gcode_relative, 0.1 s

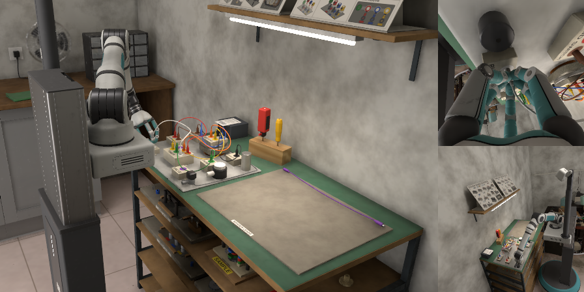R 395 443 61, 27 -50 -82, 47 -68 57, 6, tips 0 -12 141, 10 -5 145, 7 8 145, -7 8 144, -11 -5 146. Base. Camera -358 -1290 817, 50 78 -38, 85 -53 2

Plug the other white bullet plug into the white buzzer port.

G91 G1 X0.0 Y0.0 Z0.0 A0.0 B0.0 C0.0 S28.7
M100 (thumb) 0.0 -1.9 1.1
M100 (index) 2.8 -0.6 0.6
M100 (middle) 1.8 2.2 0.5
M100 (ring) -1.4 2.2 0.5
M100 (little) -2.2 -0.5 0.3
